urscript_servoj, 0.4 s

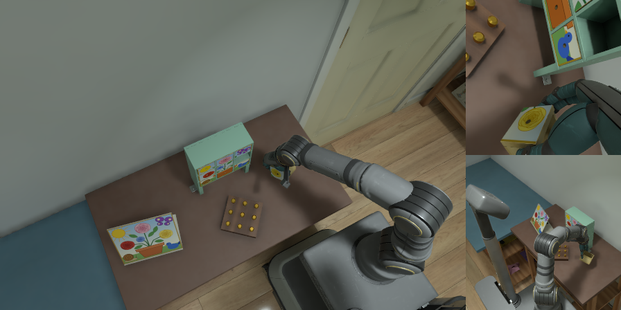R joints -46 12 -25 115 -1 38 -11, 421 132 97, -25 -32 -91, 82 44 -38, 48, tips 13 8 105, 20 68 105, 6 68 105. Torso joints 493. Base. Camera 144 461 1098, 35 -20 -91, -46 -89 2
servoj([-0.7993, 0.2084, -0.4434, 2.0052, -0.0200, 0.6688, -0.1872])
rq_move(104)
set_thumb([0.013, 0.008, 0.105])
set_index([0.020, 0.068, 0.105])
set_middle([0.006, 0.068, 0.105])
set_torso([0.493])
set_base([0.000, 0.000, 0.0000])

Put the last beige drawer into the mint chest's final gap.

servoj([-0.6721, 0.0918, -0.2767, 2.0488, 0.3330, 0.6289, -0.9386])
rq_move(151)
set_thumb([0.014, 0.030, 0.102])
set_index([0.019, 0.057, 0.104])
set_middle([0.005, 0.056, 0.103])
